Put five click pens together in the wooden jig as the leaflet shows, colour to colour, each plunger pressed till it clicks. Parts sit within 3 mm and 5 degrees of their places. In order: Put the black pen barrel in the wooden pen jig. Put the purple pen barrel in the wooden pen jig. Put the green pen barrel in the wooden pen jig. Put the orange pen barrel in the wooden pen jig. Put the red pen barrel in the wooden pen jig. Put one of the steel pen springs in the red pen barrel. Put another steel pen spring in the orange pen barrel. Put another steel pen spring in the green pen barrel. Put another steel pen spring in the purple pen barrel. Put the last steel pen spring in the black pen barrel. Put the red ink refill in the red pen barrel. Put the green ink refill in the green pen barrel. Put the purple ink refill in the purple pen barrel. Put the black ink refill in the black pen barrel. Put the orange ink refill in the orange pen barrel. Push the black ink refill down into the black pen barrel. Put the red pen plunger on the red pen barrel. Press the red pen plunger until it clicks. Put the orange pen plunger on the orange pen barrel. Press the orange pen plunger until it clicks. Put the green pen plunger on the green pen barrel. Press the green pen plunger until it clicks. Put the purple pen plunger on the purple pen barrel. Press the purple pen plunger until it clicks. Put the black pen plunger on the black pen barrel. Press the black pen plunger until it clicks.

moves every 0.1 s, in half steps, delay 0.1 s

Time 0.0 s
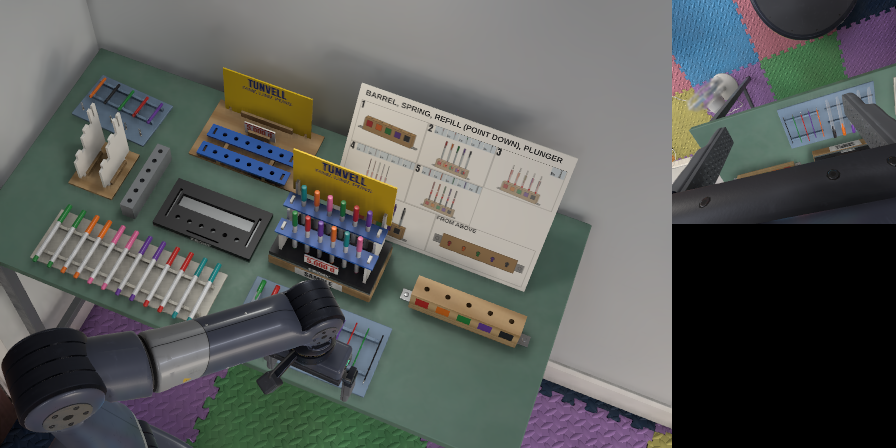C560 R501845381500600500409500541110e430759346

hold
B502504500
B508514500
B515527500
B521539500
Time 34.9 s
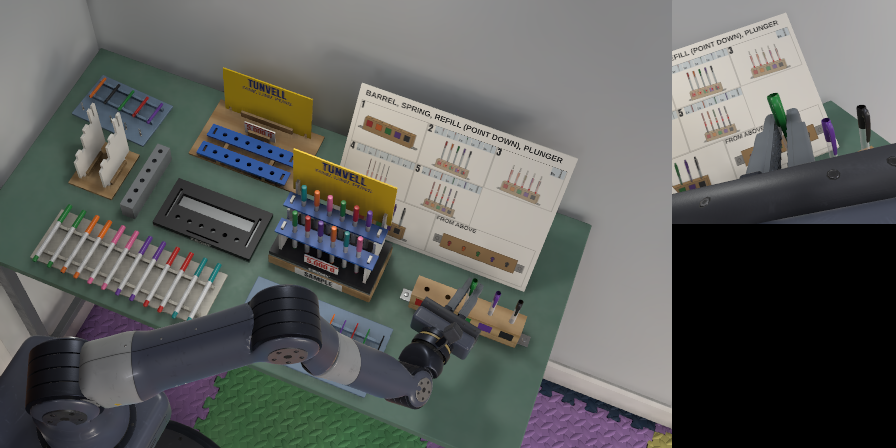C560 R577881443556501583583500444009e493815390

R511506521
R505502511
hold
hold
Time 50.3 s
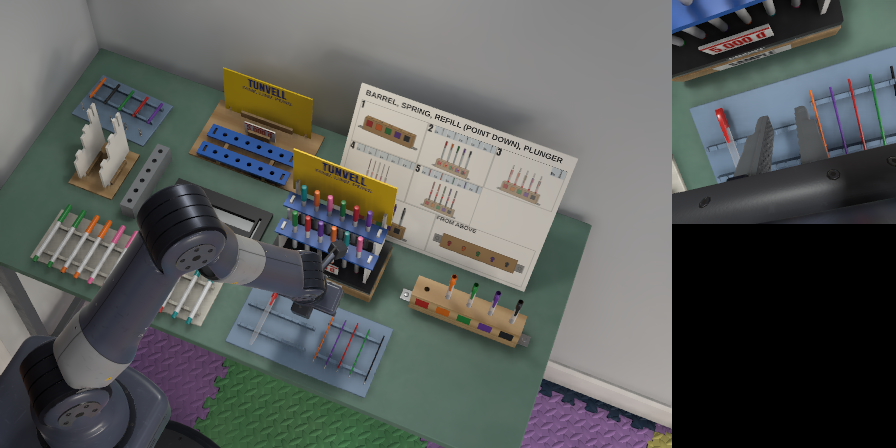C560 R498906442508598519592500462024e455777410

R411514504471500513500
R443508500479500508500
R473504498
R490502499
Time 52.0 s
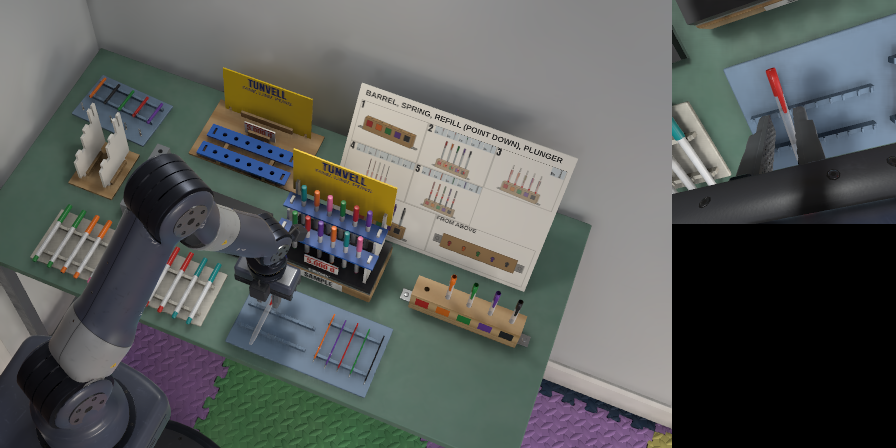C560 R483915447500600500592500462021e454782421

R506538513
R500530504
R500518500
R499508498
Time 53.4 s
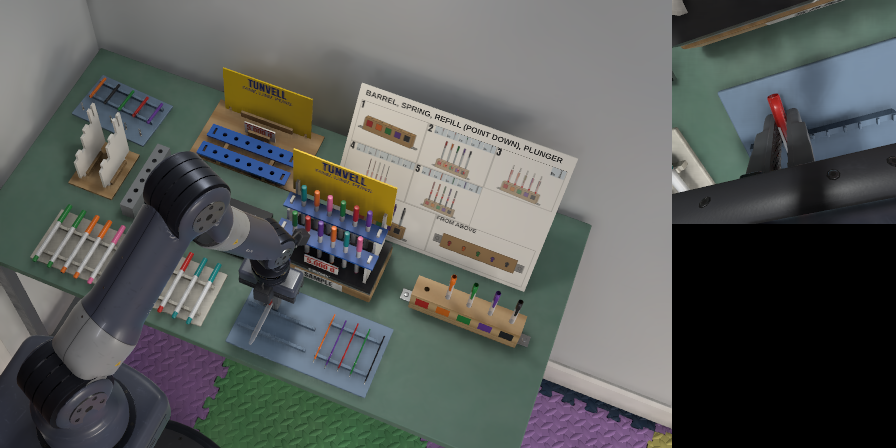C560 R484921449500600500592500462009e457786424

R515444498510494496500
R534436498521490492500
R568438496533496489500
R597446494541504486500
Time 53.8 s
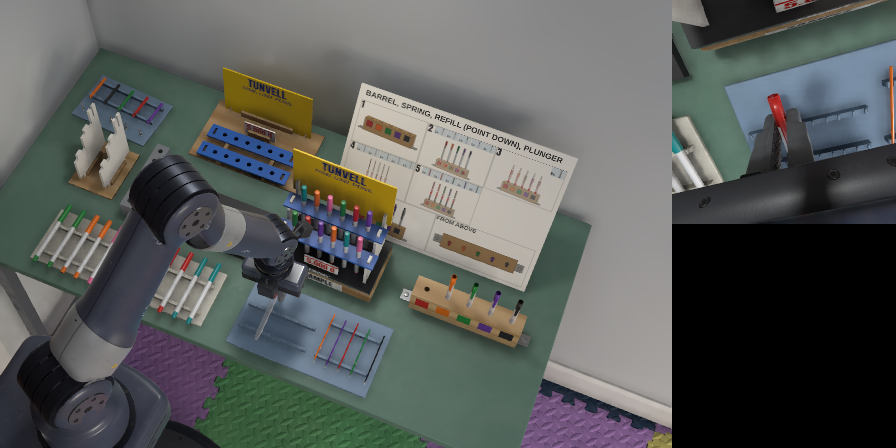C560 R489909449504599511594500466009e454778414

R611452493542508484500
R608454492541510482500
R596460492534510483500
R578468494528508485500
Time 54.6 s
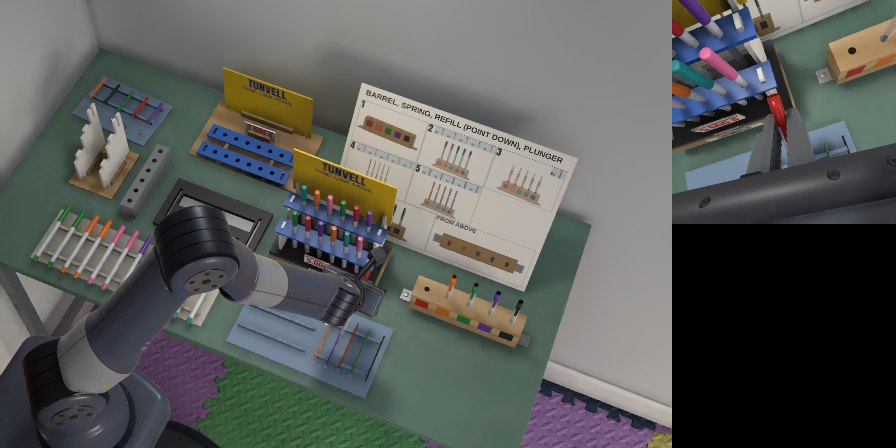C560 R532891446531575559589501454009e467781396

R587460500550510471500
R571466505549508469500
R552474508549508469500
R533482512549506469500
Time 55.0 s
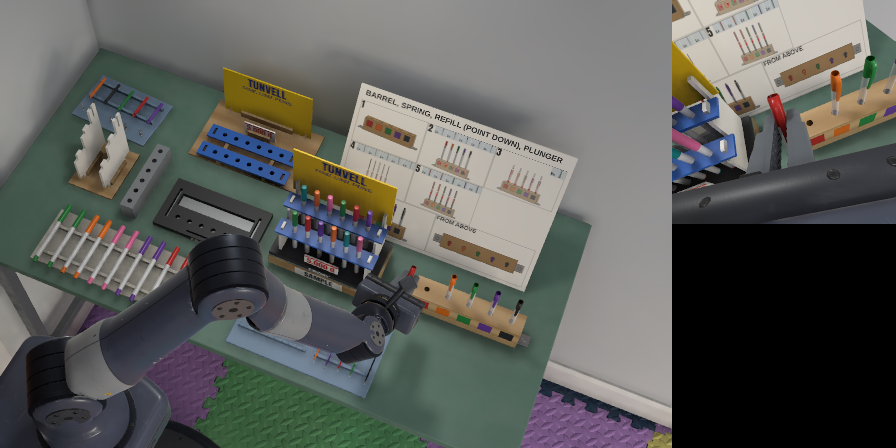C560 R550884446548541577585500447009e478791392

R522488517547504469500
R518492517541504472500
R518498524529502482500
R517504532514500492500
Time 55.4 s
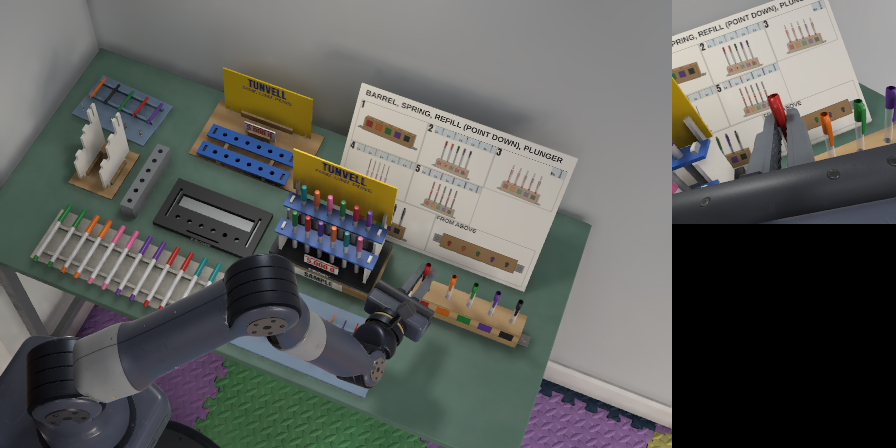C560 R556881449556505583583500444009e487804395

R513506532505500497500
R510506524
R506504513
hold
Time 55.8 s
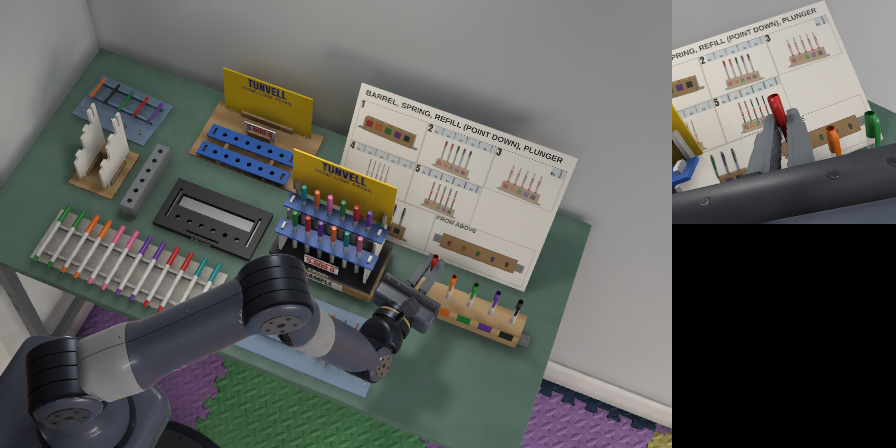C560 R559883455556500583583500444009e489808398

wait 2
R497498499
hold
R497498499
R497498499
hold
R497498499
hold
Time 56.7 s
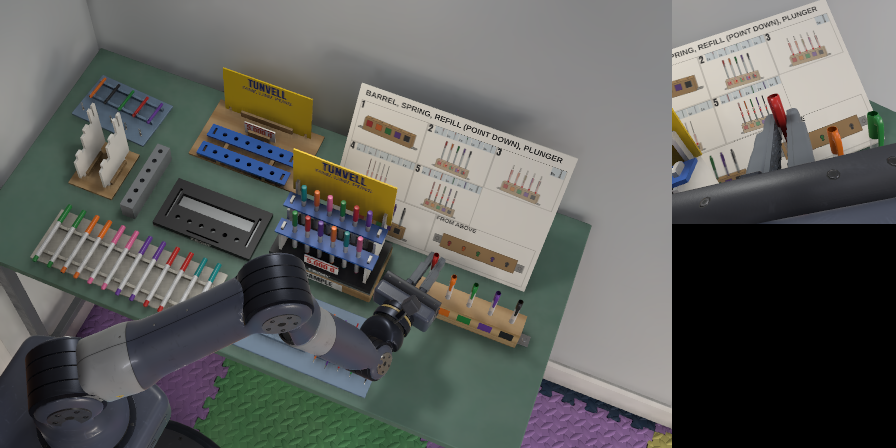C560 R559883455556500583583500444009e489808398

hold
R498502501
R498506501
R500508500
R499510498
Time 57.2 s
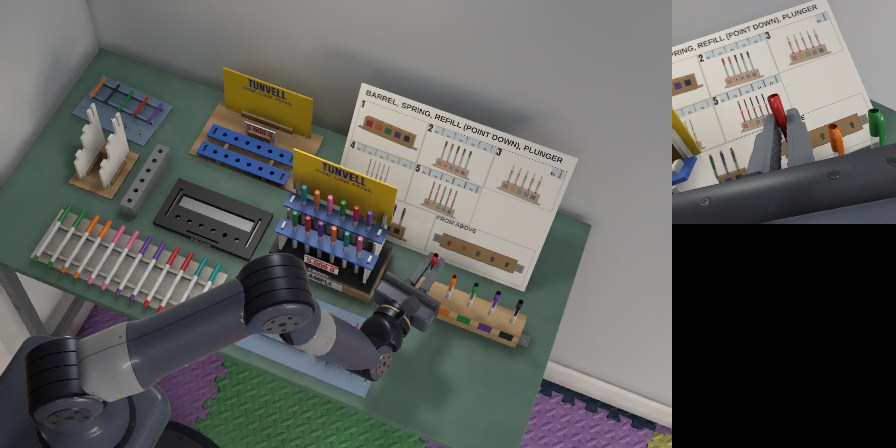C560 R559884455556500583583500444009e489809398

R496510500
R494508501
R495508503
R497510502
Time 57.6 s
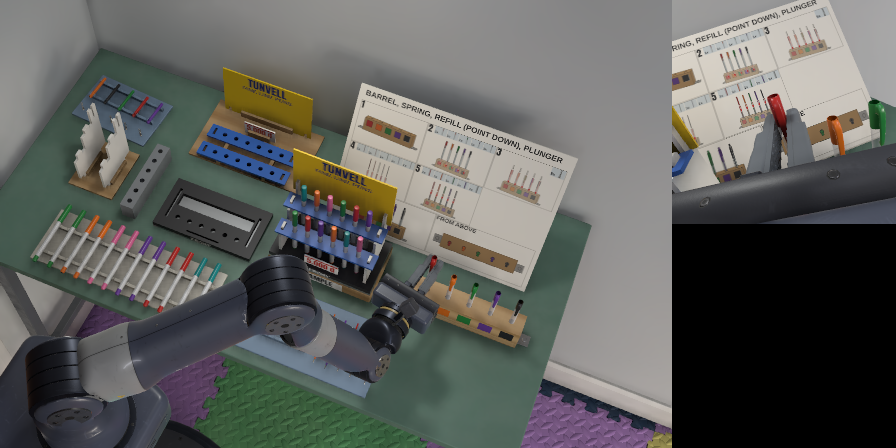C560 R559886455556500583583500444009e490811399

R496512500
R496512500
R497512499
R499510498
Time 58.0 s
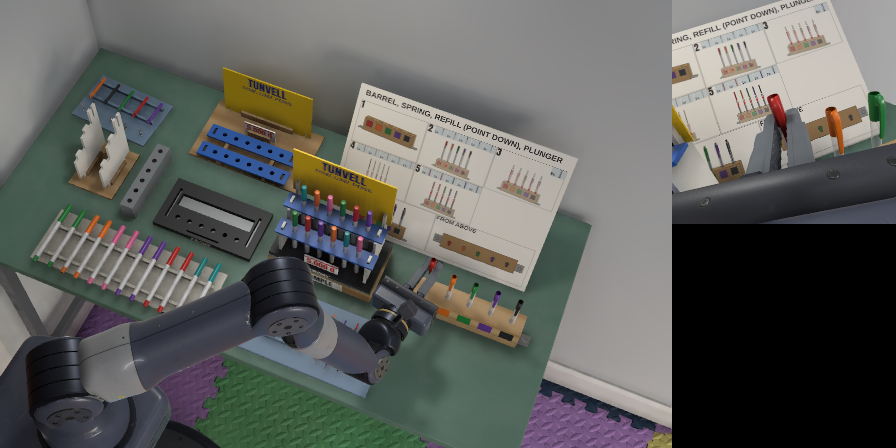C560 R559889455556500583583499444009e491813399

R501510497
hold
hold
R499500498
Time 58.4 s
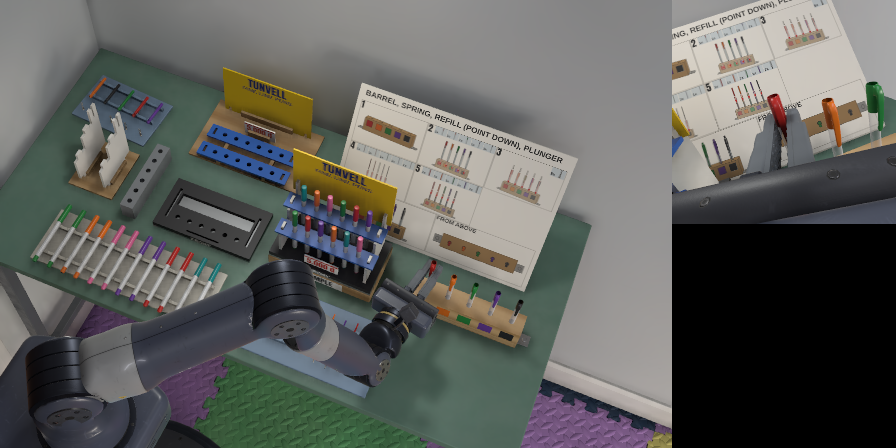C560 R559890455556500583583500444009e491814399

R499510498
R499518498
R499518498
R497514499
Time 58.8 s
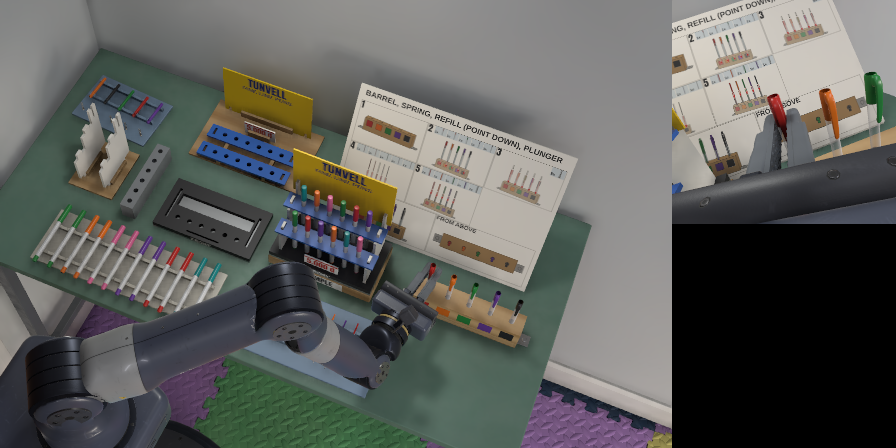C560 R559893455556500583583500444009e492817399

R498510501
R498504501500500500511
hold
R499498498
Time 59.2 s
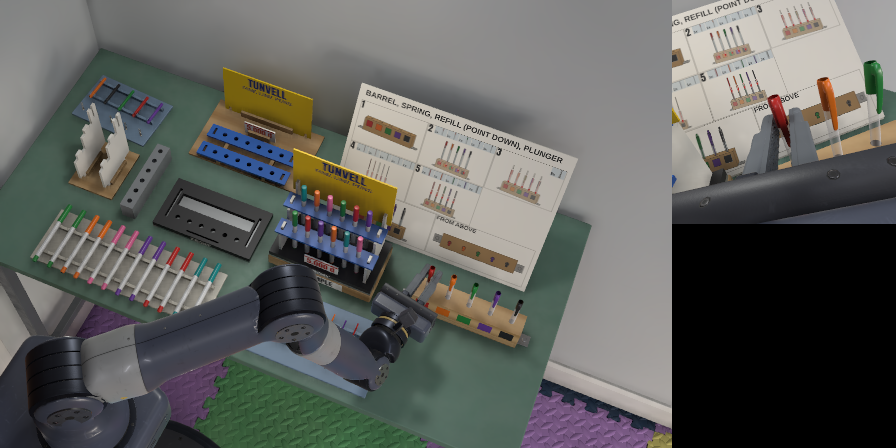C560 R559895455556500583583500444020e493818399

hold
R497498495
R487494482
R472490466500498500500
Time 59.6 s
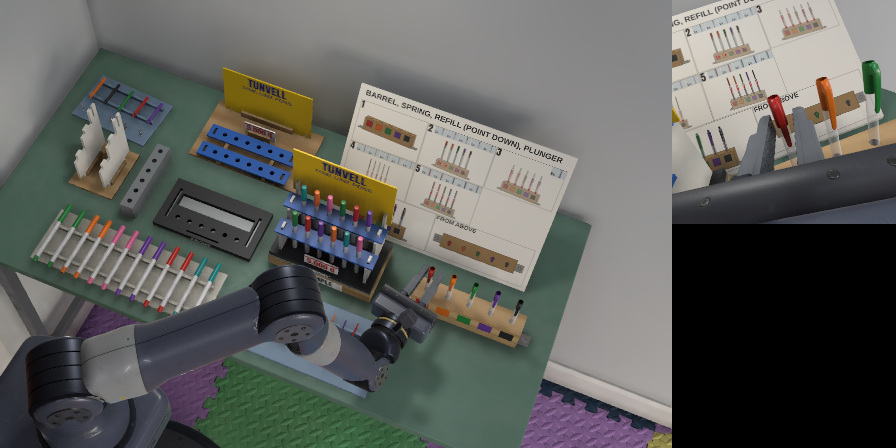C560 R558895454556500583583500444020e493817398

R443486453495490503500
R418484452488480507500
R391482480480466510500
R374486513476454510500
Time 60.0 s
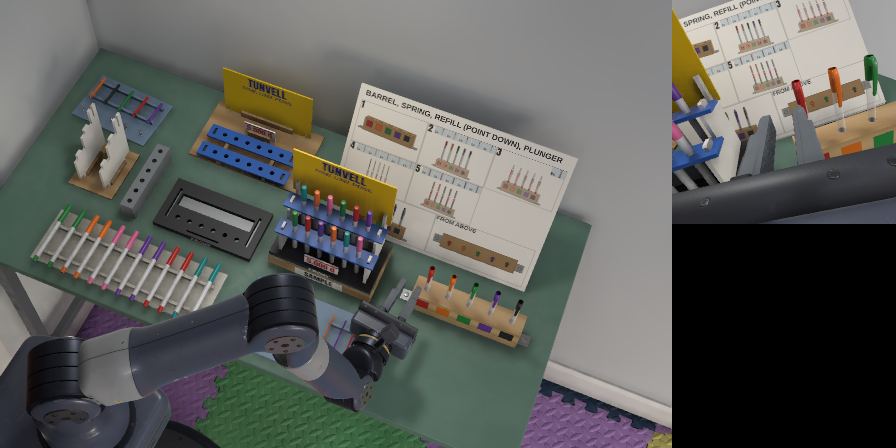C560 R542892446543510590590500456020e489806390

R366490534472448508500
R368494542471446506500
R372494544473446505500
R383496539473450502500
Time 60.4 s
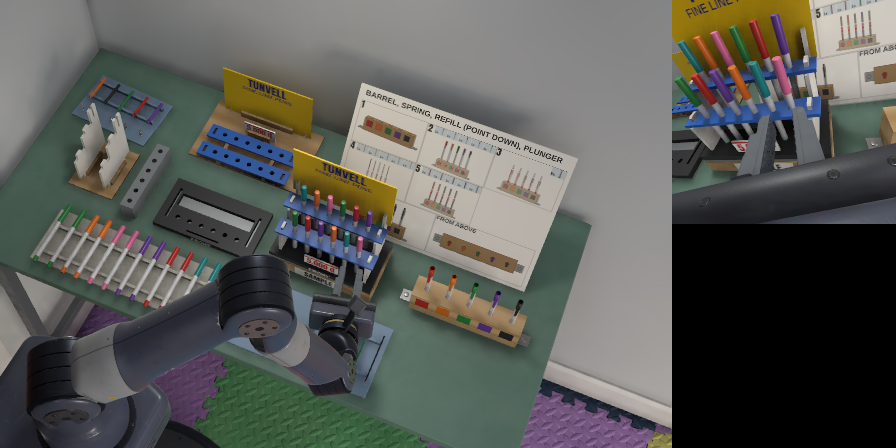C560 R514890453507530595600500493020e480794393

R397496535477456500500
R408496534480462498500
R398496537479458497500
R384494541478450495500
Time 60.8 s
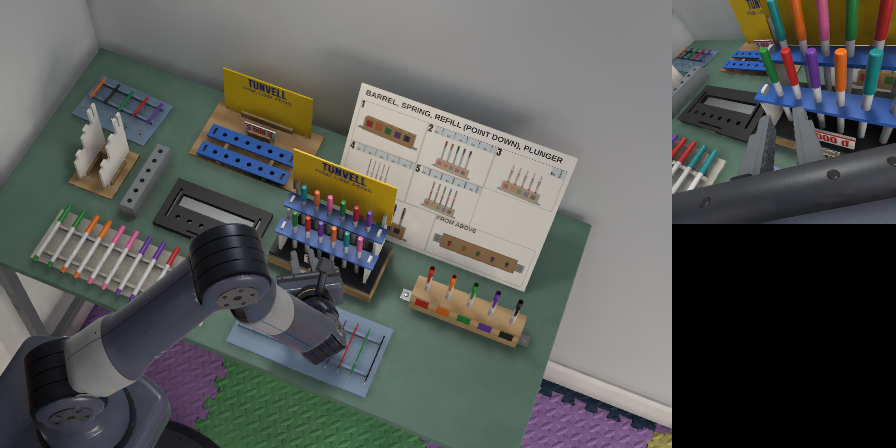C560 R492890461479546586597500524020e471786400

R375492545479446492500
R374492543480446491500
R375492542484446489500
R382492540486448490500
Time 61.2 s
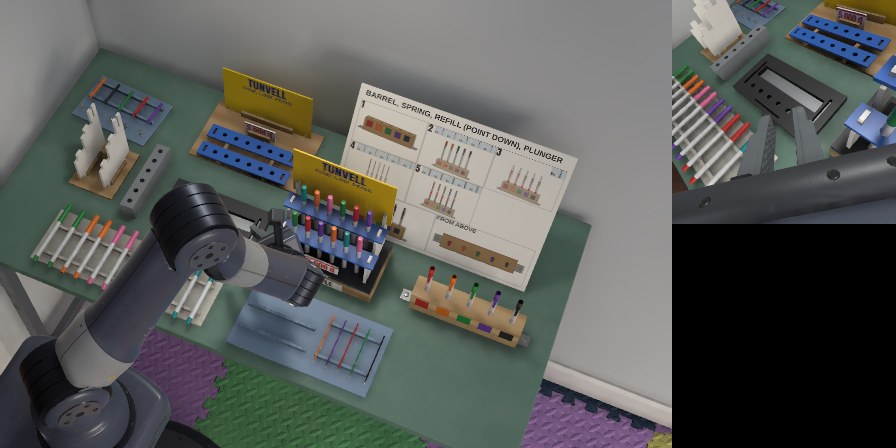C560 R461888472450561561577500564020e458780411

R380490542488448489500
R382490541491448489500
R380490542492448491500
R383490539495448492500
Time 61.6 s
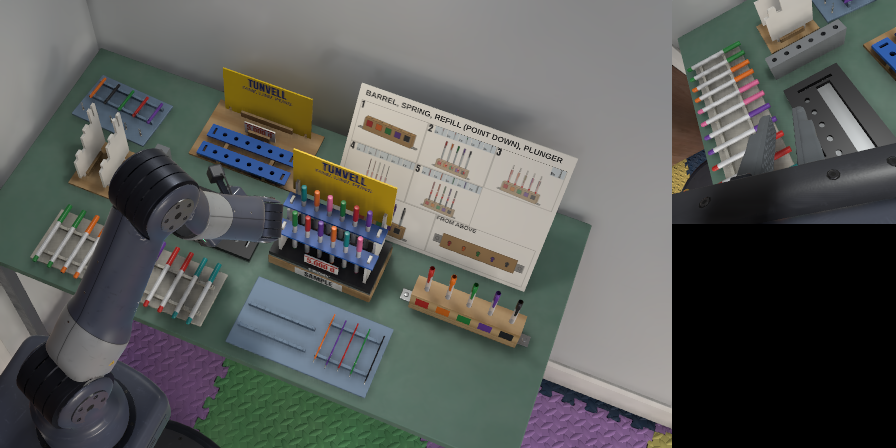C560 R439887480438569537551500586020e445777422

R382490541496448490500
R384490541497450492500
R386488540497450492500
R392490539499452491500
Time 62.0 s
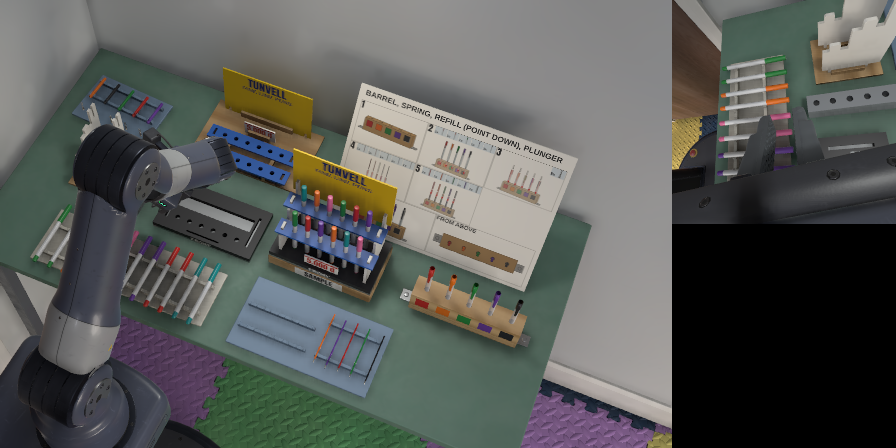C560 R413884489434574509514500599020e431778432

R417492530500462493500
R444494520501474497500
R475496509502488499500
R493498500
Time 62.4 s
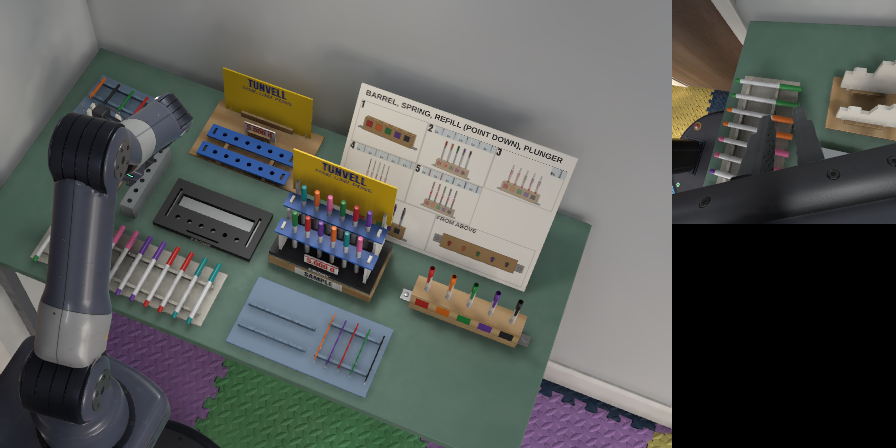C560 R400884494436577495493500600020e423780437

hold
hold
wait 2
R503500498
R505500497
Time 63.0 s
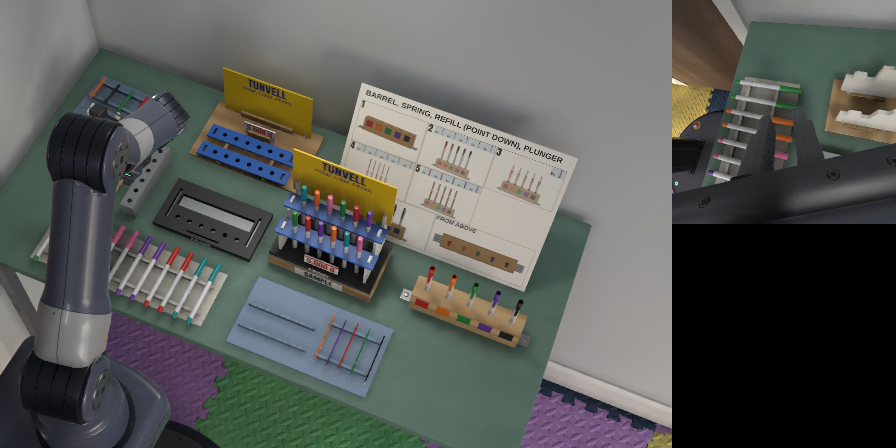C560 R400883494436577496493500600020e423780437

hold
hold
hold
R502494499
R502480499e501484502
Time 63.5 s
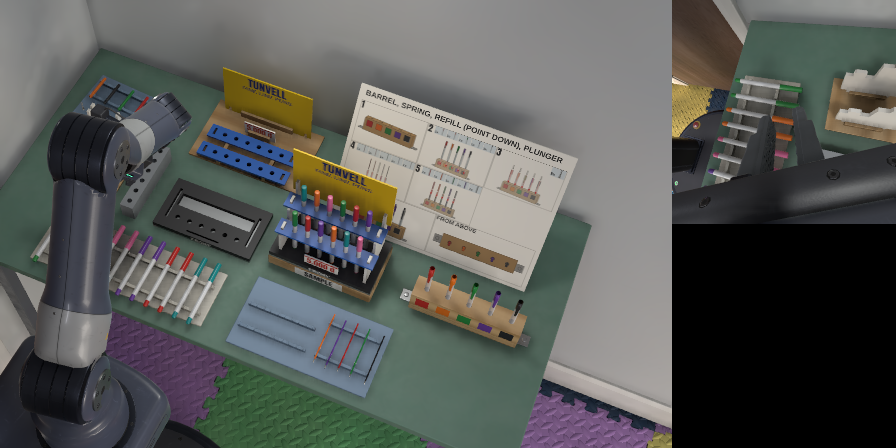C560 R401884494436577496493500600020e424780437

R501464497e501466502
R501452497e500456500
R501452497e499456498
R499454498e500458500
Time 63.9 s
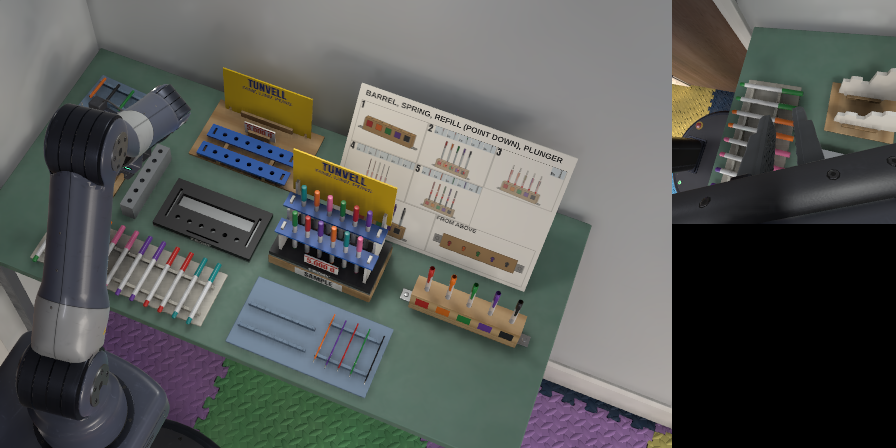C560 R401875494436577496493500600020e424771436

R499466498e501464506
R501484497e501480506
R501496497
hold
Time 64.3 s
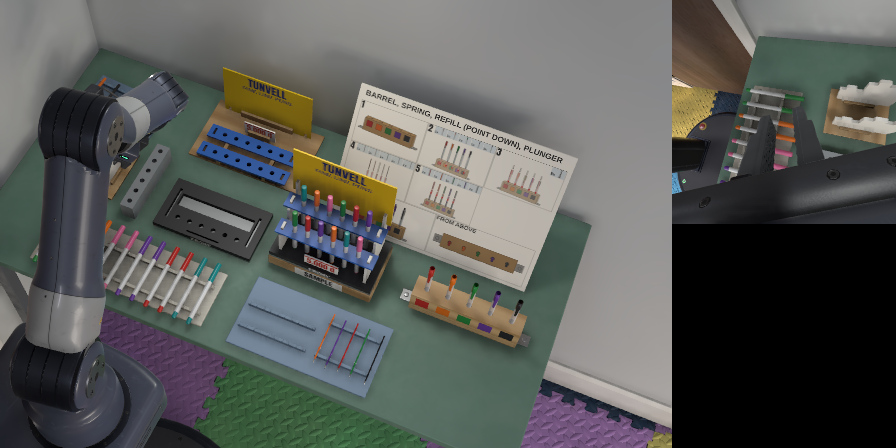C560 R401870493436577496493500600020e424766437

hold
hold
R502498499
B507500500
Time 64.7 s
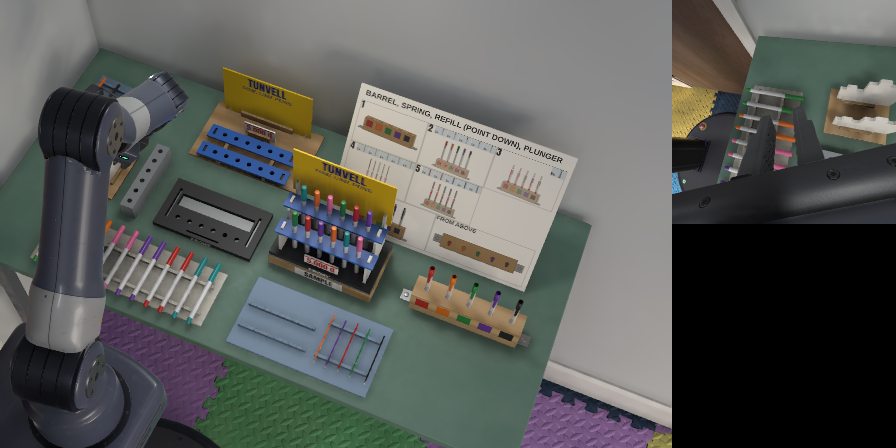C560 R401870494436577496493500600020e424766437

B519500500
B533501500
B545501500
B554501500
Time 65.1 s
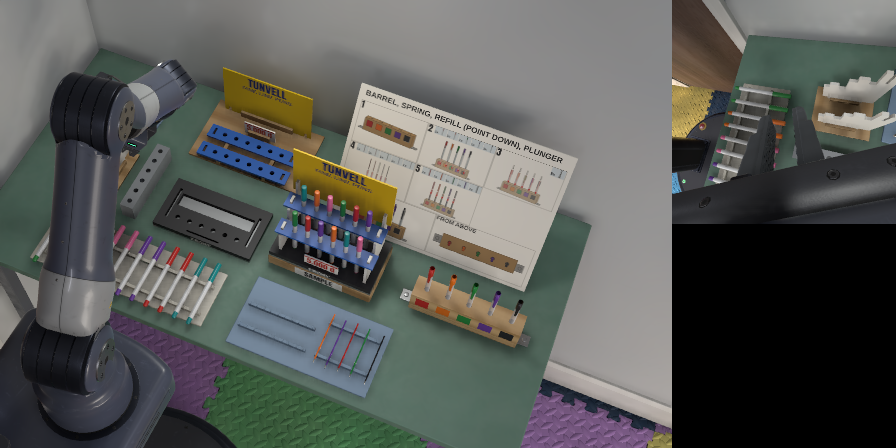C560 R405870505436577496493500600020e429766449

B559501501
B560501501
B557501500
B550501500
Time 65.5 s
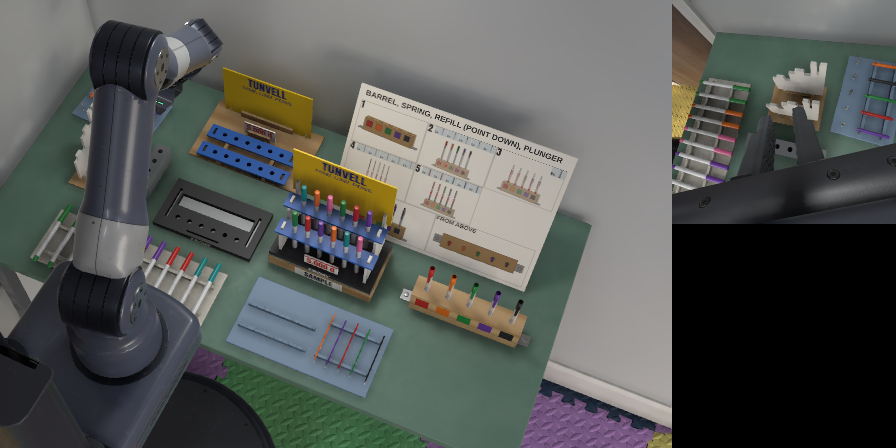C560 R415870529436577496493500600020e438767472

B540501500
B525501500
B511500500
hold
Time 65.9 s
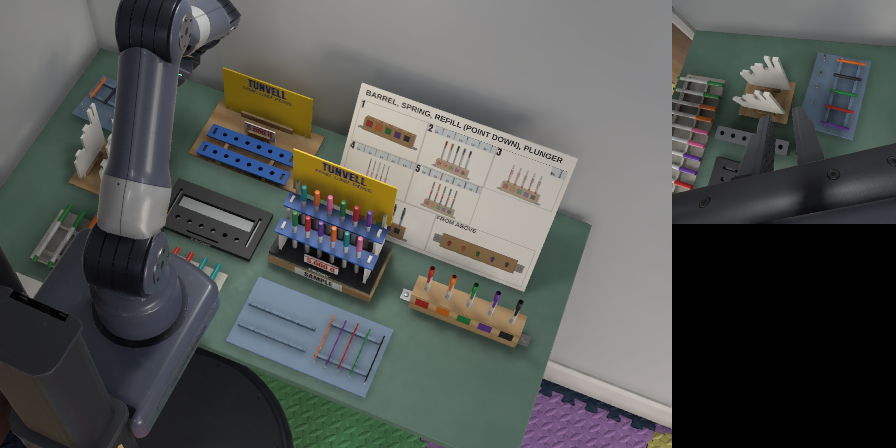C560 R420870540436577496493500600020e443766483

hold
hold
hold
hold
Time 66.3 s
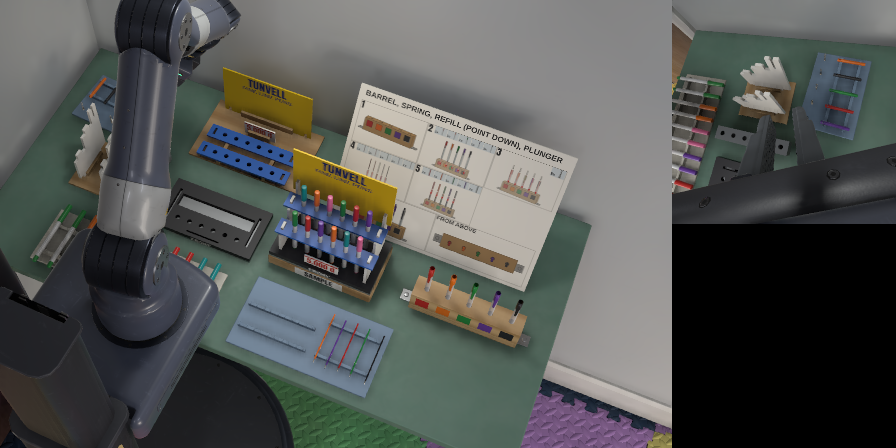C560 R420870540436577496493500600020e443767483

hold
R497498495500500500504
R495498491
R496498493
hold
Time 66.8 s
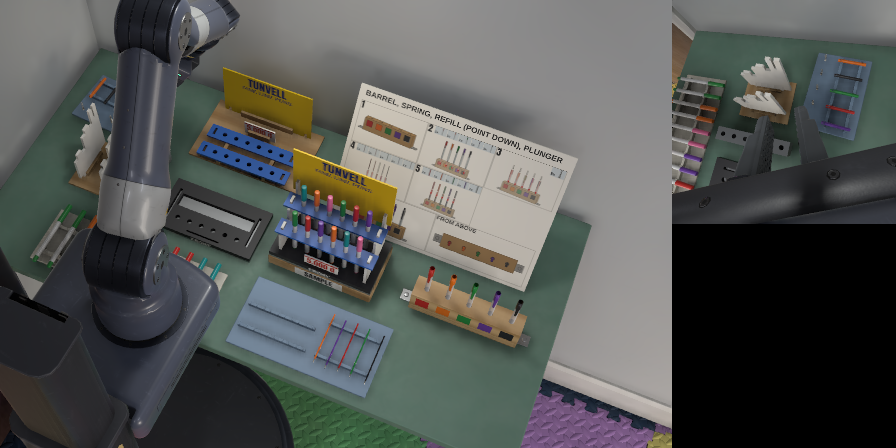C560 R419870539436577496493500600024e443766483

hold
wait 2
R488514507501500502496
R476532517
R456558532501500502500
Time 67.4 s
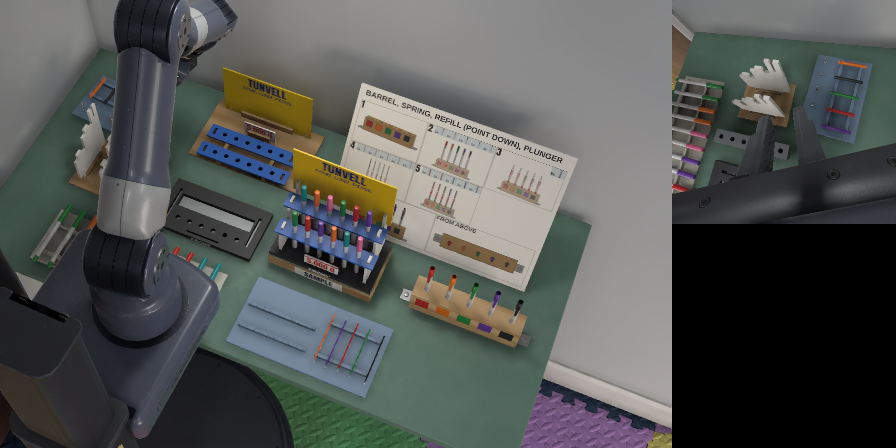C560 R416873541436576496493500600020e442768486

R444574542501502502500
R443576540
R446570538
R449564536
